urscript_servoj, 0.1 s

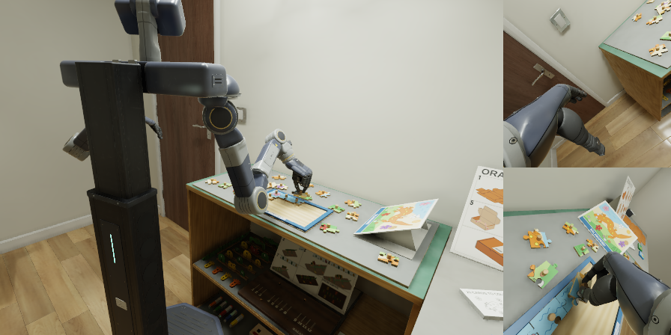R joints 56 23 -50 105 -23 -111 71, 403 -408 81, 1 -4 -100, 4 -100 4, 1, tips 15 34 124, 16 55 126, 6 45 63, -10 43 56, -22 41 51. L joints -88 -54 123 103 77 -91 -29, 401 409 193, 3 -2 -100, -91 42 -4, 96, tips 15 12 123, 21 -106 124, 4 -106 125, -13 -107 122, -28 -104 102. Torso joints 635. Base. Camera -618 -635 518, 86 39 -32, 42 -91 4
servoj([0.9704, 0.3956, -0.8780, 1.8350, -0.4018, -1.9425, 1.2414]) # right
rq_move(253) # right
set_thumb([0.015, 0.034, 0.124]) # right
set_index([0.016, 0.055, 0.126]) # right
set_middle([0.006, 0.045, 0.063]) # right
set_ring([-0.010, 0.043, 0.056]) # right
set_little([-0.022, 0.041, 0.051]) # right
servoj([-1.5378, -0.9370, 2.1440, 1.8019, 1.3366, -1.5814, -0.5042]) # left
rq_move(0) # left
set_thumb([0.015, 0.012, 0.123]) # left
set_index([0.021, -0.106, 0.124]) # left
set_middle([0.004, -0.106, 0.125]) # left
set_ring([-0.013, -0.107, 0.122]) # left
set_little([-0.028, -0.104, 0.102]) # left
set_torso([0.635])
set_base([0.000, 0.000, 0.0000])

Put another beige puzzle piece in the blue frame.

servoj([0.8709, 0.4266, -0.7213, 1.7532, -0.4525, -2.0078, 1.3284]) # right
rq_move(255) # right
set_thumb([0.018, 0.052, 0.118]) # right
set_index([0.019, 0.038, 0.119]) # right
set_ring([-0.010, 0.042, 0.056]) # right
set_little([-0.021, 0.041, 0.052]) # right
servoj([-1.5369, -0.9356, 2.1431, 1.8013, 1.3359, -1.5810, -0.5059]) # left
